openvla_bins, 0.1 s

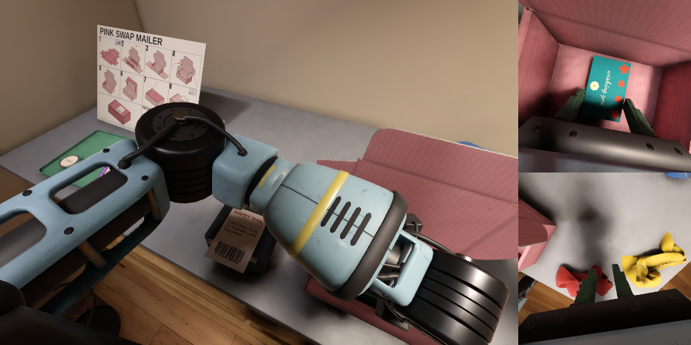R 504 125 292, 3 65 76, 91 -34 25, 28. L 209 197 402, 17 37 91, 90 32 -30, 69. Base. Head 14 46. Camera 459, 0 -69 -72

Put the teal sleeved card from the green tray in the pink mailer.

128 128 128 128 128 128 66 128 130 130 128 128 128 154 128 128 128 128 128
